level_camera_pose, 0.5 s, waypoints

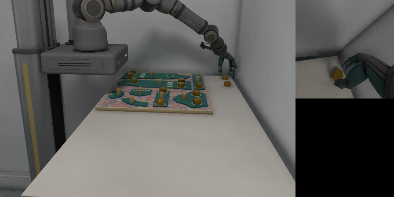R 372 332 1425, 0 100 0, 92 0 40, 39, tips 13 13 105, 18 65 106, 3 65 105. Base. Camera 365, 0 31 95, 100 0 0
R593583606500600500592500540039t500500500i500500500m500500500 B500500500

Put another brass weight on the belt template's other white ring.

R593587606500600500592500540022t500510500i500491500m500492500
